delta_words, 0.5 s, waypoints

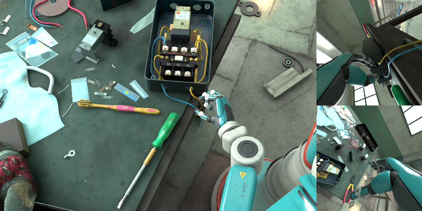R 79 366 526, 0 100 0, -87 0 50, 63, tips 10 -8 81, 14 69 82, 3 70 83, -8 70 80, -19 69 68. L 53 680 307, -76 47 44, -40 18 -90, 18, tips 9 -17 82, 15 -44 82, 4 -45 83, -6 -26 44, -14 -26 39. Camera 719, -5 91 41, 100 6 0

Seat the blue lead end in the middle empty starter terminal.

R right 0 tipaway 0 L right 22 down 63 near 16 tipnear 3 cw 16 tipleft 15 close 1t500500500m500500500r500500500l500500500
